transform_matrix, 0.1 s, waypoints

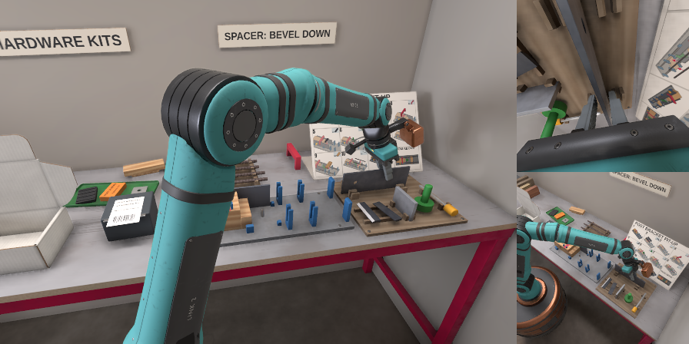R 881 -52 57, 32 -22 -92, 58 82 0, 22. Camera 40 -315 510, 62 62 -49, 70 -72 -2
matrix: -0.752 0.576 0.319 0.881 0.531 0.817 -0.222 -0.052 -0.389 0.003 -0.921 0.057; gripper: 0.022

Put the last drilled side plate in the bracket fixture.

matrix: -0.743 0.586 0.323 0.881 0.537 0.811 -0.233 -0.052 -0.398 0.000 -0.917 0.057; gripper: 0.000
